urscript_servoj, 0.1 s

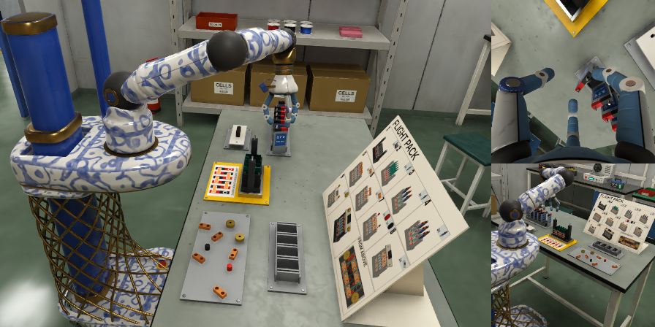R joints -158 -63 -98 94 -72 93 -36, 521 147 131, 7 -25 -97, -25 93 -26, 66, tips 0 -41 147, 35 21 146, -36 20 146. Torso joints 527. Base. Camera 440 -977 658, -3 85 -53, 100 6 4
servoj([-2.7634, -1.0993, -1.7143, 1.6454, -1.2638, 1.6161, -0.6280])
rq_move(136)
set_thumb([0.000, -0.041, 0.147])
set_index([0.035, 0.021, 0.146])
set_middle([-0.036, 0.020, 0.146])
set_torso([0.527])
set_base([0.000, 0.000, 0.0000])

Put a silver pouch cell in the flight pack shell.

servoj([-2.7626, -1.1002, -1.7157, 1.6455, -1.2639, 1.6142, -0.6225])
rq_move(137)
set_thumb([0.000, -0.042, 0.147])
set_index([0.036, 0.021, 0.147])
set_middle([-0.036, 0.021, 0.146])
